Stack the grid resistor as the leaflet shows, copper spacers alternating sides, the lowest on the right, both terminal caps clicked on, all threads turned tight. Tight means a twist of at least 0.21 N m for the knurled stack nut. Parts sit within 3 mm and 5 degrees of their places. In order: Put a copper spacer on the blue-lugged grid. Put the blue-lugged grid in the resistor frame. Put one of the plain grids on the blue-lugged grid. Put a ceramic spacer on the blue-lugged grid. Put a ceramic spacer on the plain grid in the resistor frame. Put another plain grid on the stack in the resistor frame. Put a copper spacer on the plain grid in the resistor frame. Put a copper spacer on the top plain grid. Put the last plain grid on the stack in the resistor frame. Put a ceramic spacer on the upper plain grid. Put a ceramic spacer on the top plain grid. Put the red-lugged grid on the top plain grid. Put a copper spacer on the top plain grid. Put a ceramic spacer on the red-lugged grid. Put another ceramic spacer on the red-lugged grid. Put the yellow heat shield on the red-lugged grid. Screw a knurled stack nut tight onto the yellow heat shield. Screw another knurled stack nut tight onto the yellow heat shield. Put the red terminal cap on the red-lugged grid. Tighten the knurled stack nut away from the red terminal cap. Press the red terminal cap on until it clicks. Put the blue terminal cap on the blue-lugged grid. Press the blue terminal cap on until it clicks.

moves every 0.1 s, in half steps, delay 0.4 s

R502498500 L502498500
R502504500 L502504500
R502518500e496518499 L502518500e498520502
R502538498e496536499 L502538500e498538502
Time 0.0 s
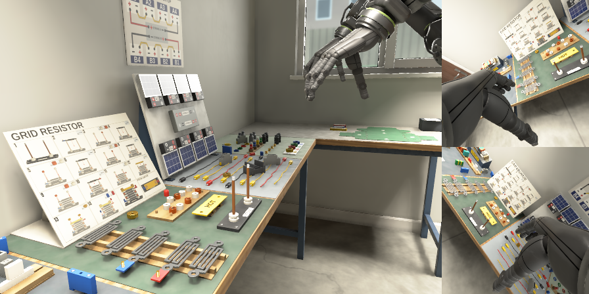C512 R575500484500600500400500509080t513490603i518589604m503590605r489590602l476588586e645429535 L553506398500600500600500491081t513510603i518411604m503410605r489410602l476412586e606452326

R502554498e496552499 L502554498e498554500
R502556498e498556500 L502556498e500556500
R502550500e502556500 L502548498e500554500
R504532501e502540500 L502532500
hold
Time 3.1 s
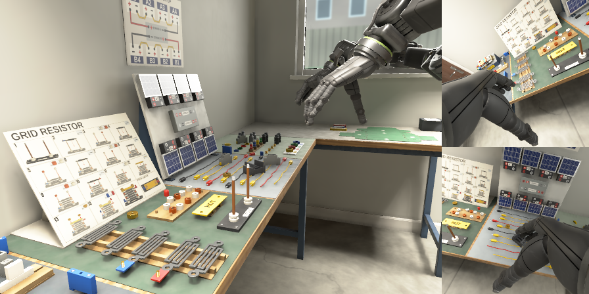C512 R575519519479587455417509556080t513490603i518589604m503590605r489590602l476588586e674481558 L553518398500600500600500491081t513510603i518411604m503410605r489410602l476412586e606464326

R473516361515460497500e369490470
R480512375523460499500e375464463
R486508395531464500500e387442457 Le500498502
R490508416538468502500e400426452
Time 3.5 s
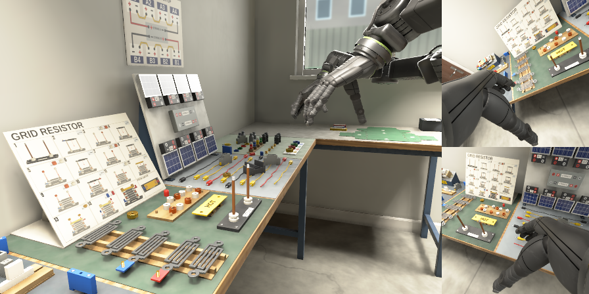C512 R568526497490582444410516540080t513490603i518589604m503590605r489590602l476588586e657496558 L553518398500600500600500491081t513510603i518411604m503410605r489410602l476412586e606464326

R492506441542474503500e417414449
R492504463544480505500e433410449
R491500484544484505500e451412453
R490498500541488507500e463416453
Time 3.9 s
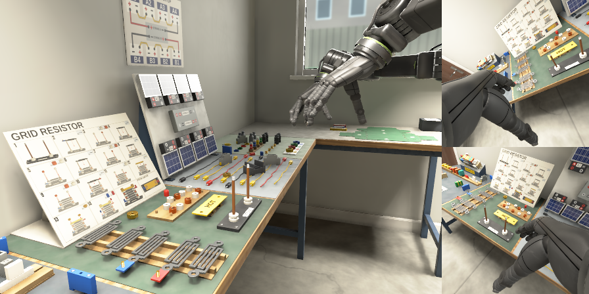C512 R564529478502589454403513521080t513490603i518589604m503590605r489590602l476588586e637492553 L553518398500600500600500491081t513510603i518411604m503410605r489410602l476412586e606464326

R490494510539492508500e474424458
R490492516533496507500e483434464
R492492519527498506500e490446471
R495492515520498504500e494460478
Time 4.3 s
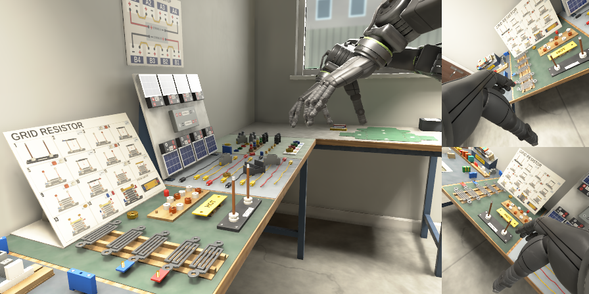C512 R563530472505597474401508512080t513490603i518589604m503590605r489590602l476588586e625478545 L553518398500600500600500491081t513510603i518411604m503410605r489410602l476412586e606464326

R498494510514500503500
hold
R502498502
hold
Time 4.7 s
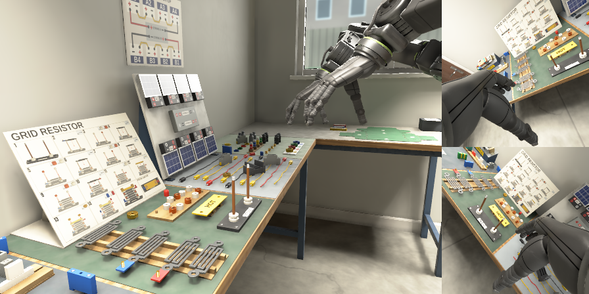C512 R561530475502600494400502509080t513490603i518589604m503590605r489590602l476588586e622467539 L553518398500600500600500491081t513510603i518411604m503410605r489410602l476412586e606464326

hold
hold
hold
hold
R504498499
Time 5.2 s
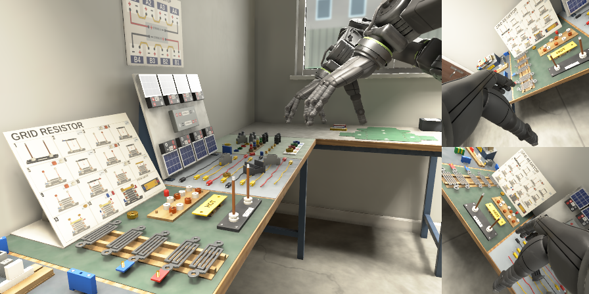C512 R560529476500600500400500510080t513490603i518589604m503590605r489590602l476588586e621464537 L553518398500600500600500491081t513510603i518411604m503410605r489410602l476412586e606463326

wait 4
B502501499
B509504495
B518508489
B527512484
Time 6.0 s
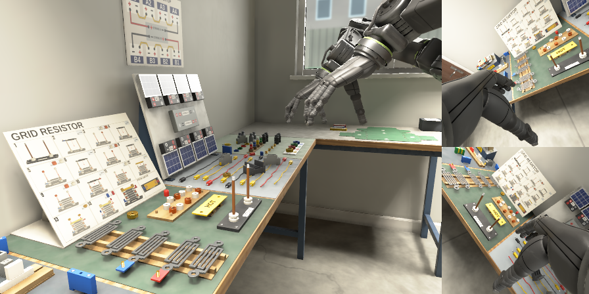C512 R560529476500600500400500510080t513490603i518589604m503590605r489590602l476588586e621464537 L553518398500600500600500491081t513510603i518411604m503410605r489410602l476412586e606463326

B535515480
B543518475
B549521471
B553523469
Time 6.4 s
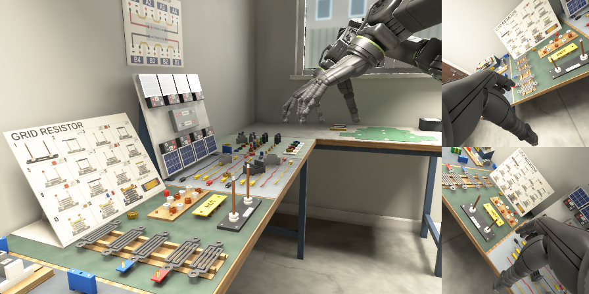C512 R558528477500600500401500511080t513490603i518589604m503590605r489590602l476588586e619464537 L550517399500600500599500489081t513510603i518411604m503410605r489410602l476412586e601464326

B556524468
B557524467
B557524467
B555523467
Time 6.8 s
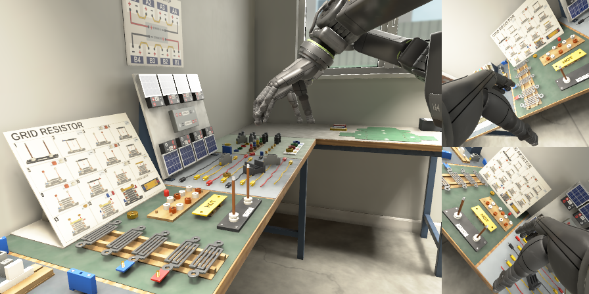C512 R543529480500600500402500518080t513490603i518589604m503590605r489590602l476588586e609464535 L529518403500600500598500483081t513510603i518411604m503410605r489410602l476412586e576464327

B552522469
B548520472
B542518476
B534515480
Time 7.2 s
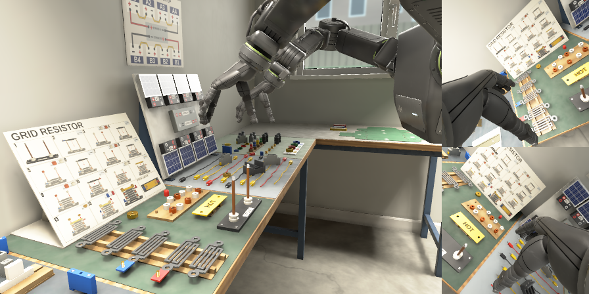C512 R522529486500600500404500528080t513490603i518589604m503590605r489590602l476588586e595464534 L500518410500600500596500472081t513510603i518411604m503410605r489410602l476412586e543464329

B526511485
B517507490
B508503495
hold
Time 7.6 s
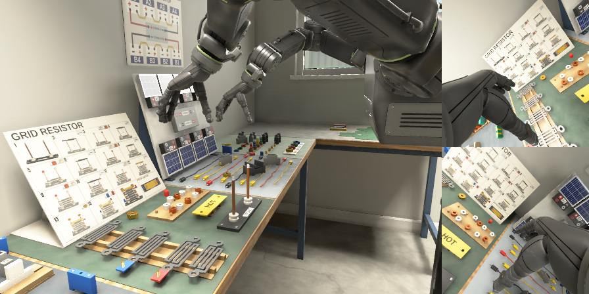C512 R508529491501600500406501535080t513490603i518589604m503590605r489590602l476588586e583463534 L480518418500600500594500465081t513510603i518411604m503410605r489410602l476412586e514463334

hold
hold
hold
hold
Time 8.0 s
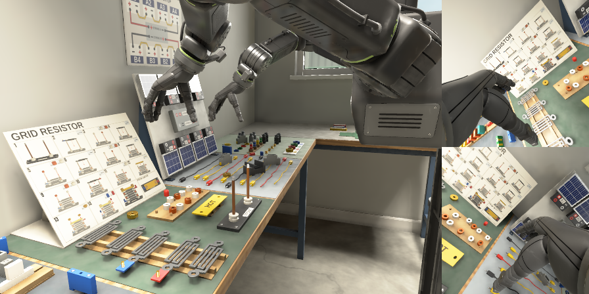C512 R502529494501600500408501538080t513490603i518589604m503590605r489590602l476588586e579463535 L472518422500600500593500462081t513510603i518411604m503410605r489410602l476412586e503463337

hold
hold
hold
hold
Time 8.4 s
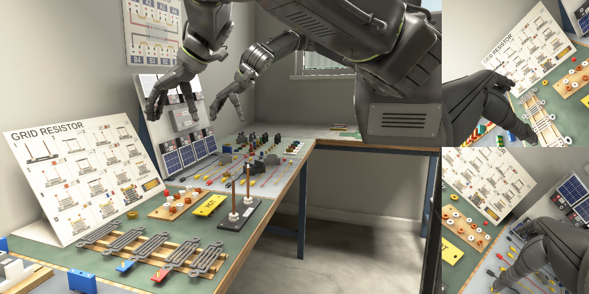C512 R503529494500600500408500538080t513490603i518589604m503590605r489590602l476588586e579463535 L473518422500600500593500462081t513510603i518411604m503410605r489410602l476412586e503463337

Lr500504501
Li501500500m501500500r500524499l501513505
Li502500500r501550481l504539502
Lm502500500r502549459l506553481
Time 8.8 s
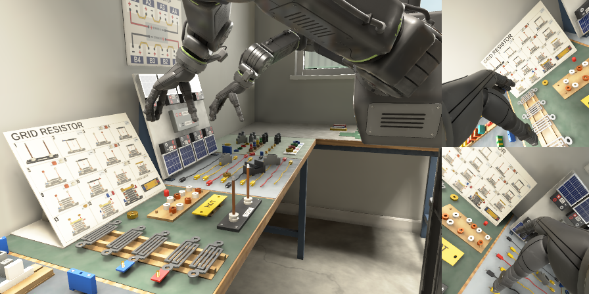C512 R503529494500600500408500538080t513490603i518589604m503590605r489590602l476588586e579463535 L473518422500600500593500462081t513510603i518411604m503410605r489410602l476412586e503463337

Lr502528457l505538461
Lr501507476l502515466
Ll500500483
Lr500500498l500499495
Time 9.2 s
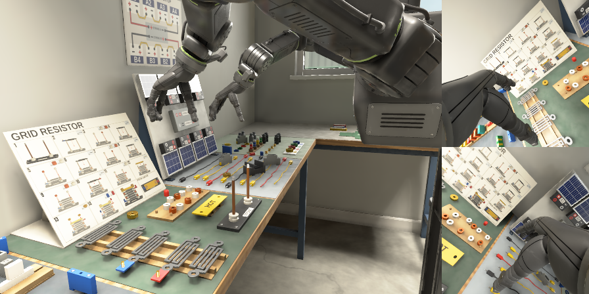C512 R502529494500600500408500538080t513490603i518589604m503590605r489590602l476588586e579464535 L473518422500600500593500462081t513510603i519411604m504411605r489439599l478430591e503463337

hold
Ri499500500m500489500r500496501 Lr500499497l500500498
Ri497500500m500467492r500476499l501487505 Lr500500498
Ri496500500m501453473r501450481l504461502
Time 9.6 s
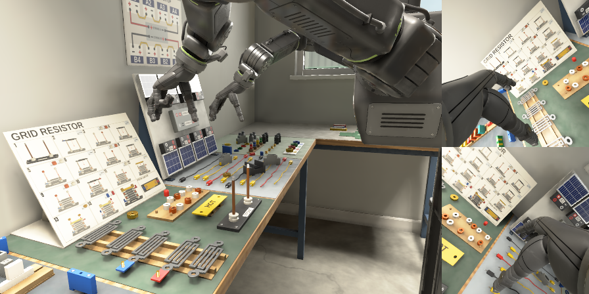C512 R502529494500600500408500538080t513490603i518589604m503590605r489590602l476588586e579464535 L473518422500600500593500462081t513511603i520411604m505411605r491467559l482467552e503463337

Ri496500500m502462461r502451459l506447481
Rm502481467r502472457l505462461
Rm501495483l502485466
hold
Rr500501497l500501494
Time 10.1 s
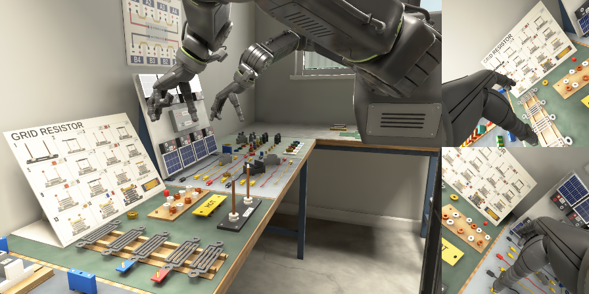C512 R502529494500600500408500538070t513490603i515589604m504555596r489561599l478570591e579464535 L473518422500600500593500462081t513511603i520411604m505411605r491467556l482467550e503463337

R498506498t500504501i500491501 L500506498t500496501i500507501m500504500
R490520492496496501500t500510501i500486501 L495524493t500490501i500513501m500510500
R477542485491490502500t500512501i500485501 L488550487t500489501i500514501m500512500
R462566477487486503500t500513500i500488500 L480580479t500487500i500509500m500512500
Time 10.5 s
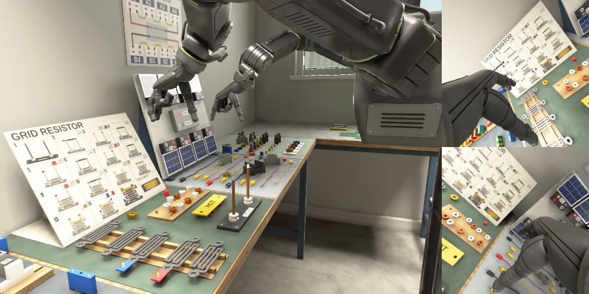C512 R502529494500600500408500538060t513490603i513589604m505537563r491533557l482532553e579464535 L473518422500600500593500462081t513511603i520411604m505411605r491467556l482467550e503463337

R449586471483482504500t500512500i500494500 L473604474500502500500t500495500m500505500
R442600465481478504500t500501500i500499500e443560490 L469620471t500495500i500502500m500505500e488556491
R439606462478476506500t500505500i500494500m500500499r500500499l500500499e440566485 L470628469t500495500i500502500e487556495
R437608462478476506500t500503500i500498500r501500500 L470630469t500499500i501500500m500501500
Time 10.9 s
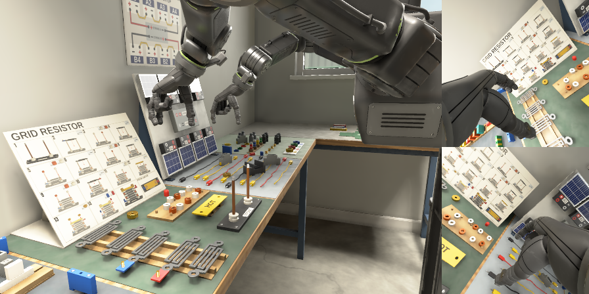C512 R501532493500600498407501536045t513499605i513575605m505537563r491534556l482533550e577465535 L472521421500600500593500462068t513502605i520423606m505420605r491467556l482467550e502465337

R437608462478476506500 L470630467t500498500i500501500m500501500e489574494
R436610464478478506500t500502500l501500500 L468628467500502502500t500501500i500499500e491580494
R436610464478478507500 L468628467e492578498
R438604464478478507500m500500501r499500500e438572456 L470624469e490566506
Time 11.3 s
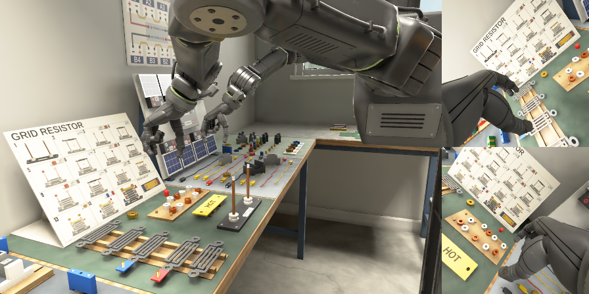C512 R491547488499599488403502526033t513507605i513569605m505537563r491534555l482533550e568474533 L467540417501600500592500462054t513494605i520428606m505427605r491467556l482467550e500474335

R446594468480480506500 L473612472
R456572474485484505500 L480588477
R469552483489490504500e467536464 L487562485i500501500
R482526490 L493534492
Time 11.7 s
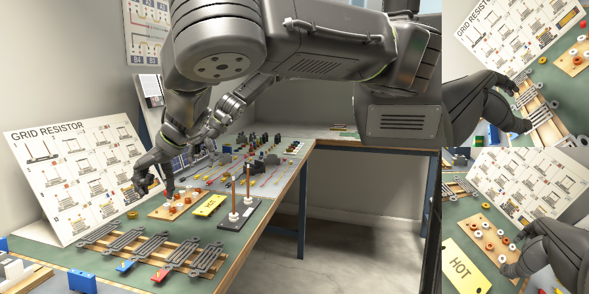C512 R482562482499597478401503514029t513510605i513567605m505537562r492534555l482533550e559487529 L462558412500600500592500461053t513493605i520428606m505428605r491467556l482467550e499486335

R493512496497498503500
hold
hold
hold
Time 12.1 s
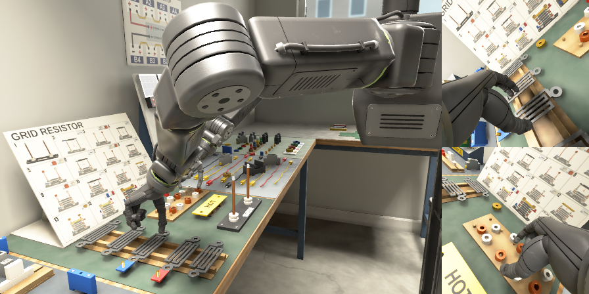C512 R473578477500594467400501502028t513511605i513567605m505537563r491534555l482533550e550495522 L457577408500600500592500460053t513493605i520428606m505428605r491467556l482467550e498494336

hold
hold
R504498499 L504496501
hold
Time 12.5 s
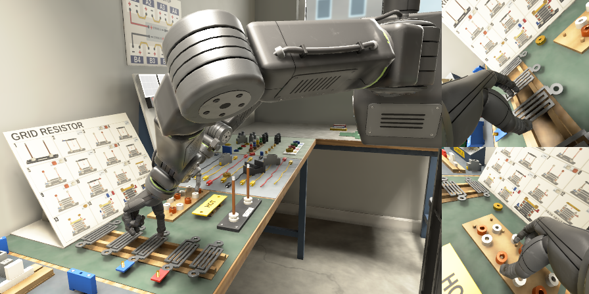C512 R471580476500594466400500501028t513511605i513567605m505537563r491534555l482533550e550497521 L456579407500600500592500461053t513494605i520428606m505428605r491467556l482467550e497495336

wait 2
R505510495t500501500i500498500 L504510499
R506520491t500505500i500495500 L504522499
R507530487 L504532499
R505532487t500505500i500495500 L504534501
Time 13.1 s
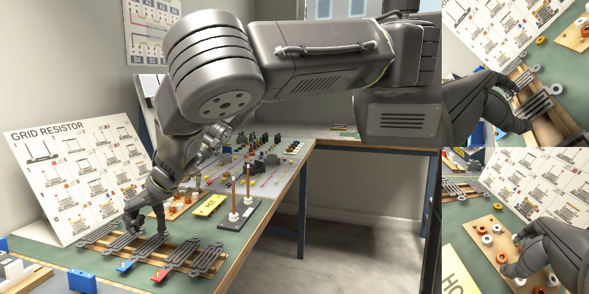C512 R471580476499594466400500502028t513511605i513567605m505537563r491534555l482533550e550497521 L457579407500600500592500461053t513494605i520428606m505428605r491467556l482467550e497495336

R504528489t500504500i500495500 L502530500502500500500
R504522491t500504500i500495500 L502522500
Rt500504500i500495500 L504512501
Rt500505500i500495500
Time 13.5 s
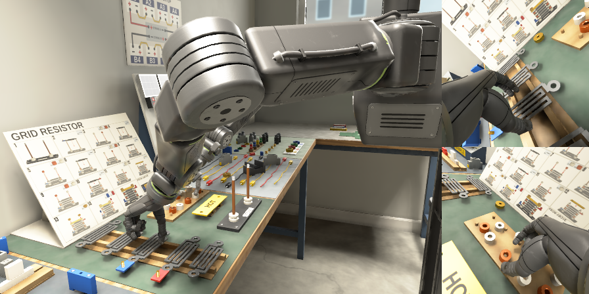C512 R472582475499594466400500501023t513514605i513564605m505537563r491534555l482533550e550499521 L457582407500600500592500461053t513494605i520428606m505428605r491467556l482467550e497497337

Rt500505500i500495500
Rt499505500i500495500
Rt499505500i500495500
R504496501t500501500i500498500
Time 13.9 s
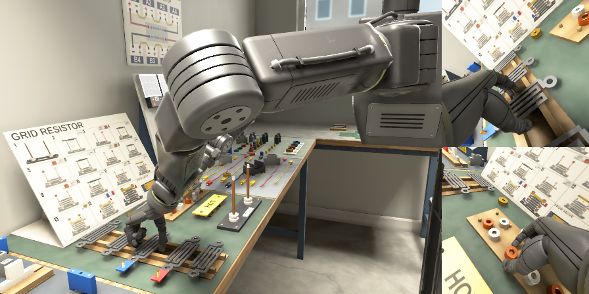C512 R472587473500594466400500501015t513519605i513557605m505537563r491534555l482533550e550504520 L457586407500600500592500461053t513494605i520428606m505428605r491467556l482467550e497500338

R506484501t501506498i501495498m500500499
R510470502500498500500t501511496i502490496m500500497r500500497l500500498
R526454512500496500500t501514495i502487495
R548446523500494500500t501513496m500500497 L502498500
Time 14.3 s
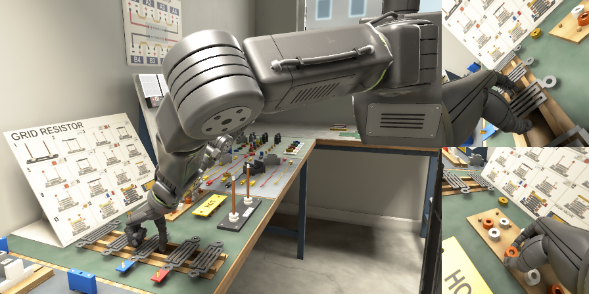C512 R472587473499594466400500502008t513524605i513553606m505537563r491534555l482533550e550504520 L457586407500600501592500461053t513494605i520428606m505428605r491467556l482467550e497500338

R572438536500494500500m500500497r500500498l501500498
R588432546500492500500r500500498e570436564
R598426550500490500500m500500497r500500498l501500498e584436565 Le497498505
R602426551500490500500e599448564
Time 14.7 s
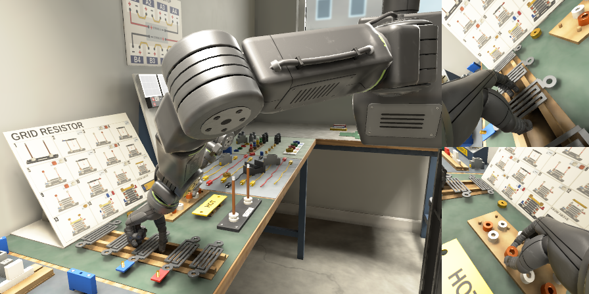C512 R474582474500594466400500500006t513525604i513552605m505537560r491534553l482533548e551501521 L457587407500600501592500461053t513494605i520428606m505428605r491467556l482467550e497500338

R604426549498490498500m500500497r500500498l500500498e612462561
R602426549498490498500e617472554
R599428546498490498500e617480544
R591434542500490500500m500501498r500501498l500501499e613480535
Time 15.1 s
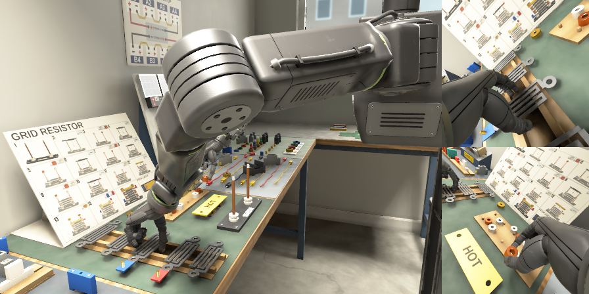C512 R487571482500594466400499496007t513525604i513552605m506537557r492534551l483533546e562492532 L457586407500600501592500461053t513494605i520428606m505428605r491467556l482467550e497499338

R574446535500492500500e597492525
R556458526e576506517
R534476513498496498500e543510507
R519490506
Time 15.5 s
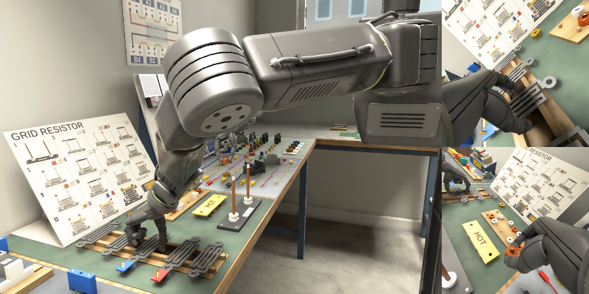C512 R503559490502594466400500492007t513525604i513552605m506537554r492533549l482533544e581487541 L457586407500600501592500461053t513494605i520428606m505428605r491467556l482467550e497499338

hold
hold
hold
hold
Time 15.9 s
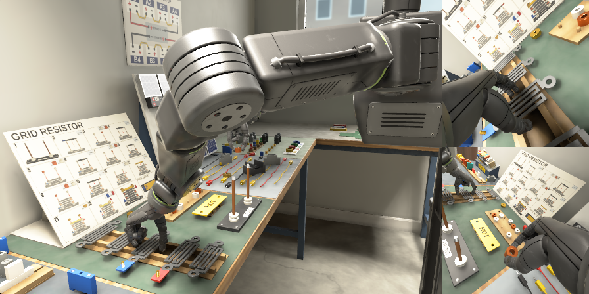C512 R511553494503594466401499489007t513525604i513552605m506538553r492534548l482534544e596487545 L457586407500600501592500461053t513494605i520428606m505428605r491467556l482467550e497499338

L502500498t500495500i500504500m500505500
L502502498500502500500
Li500504500m500505500
Lt500496500i500505500m500505500
Lt500496500i500505500m500505500
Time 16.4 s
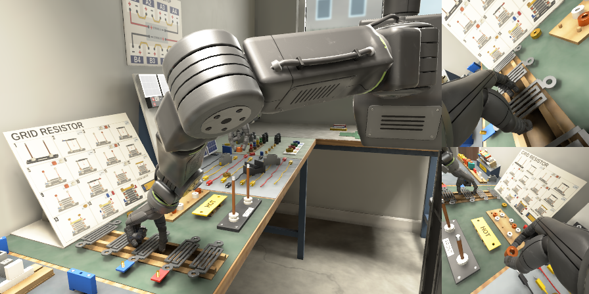C512 R512553494504594466401500488007t513525604i513552605m506538553r492534548l482534544e597487545 L457586407500600500592500461053t513493605i520429606m505428605r491467556l482467550e497500338

Lt500496500i500505500m500505500
Lt500496500i500506500m500503500
Li500503499m500502499
Lt501486498i499506499m500506498r500500498l501500498
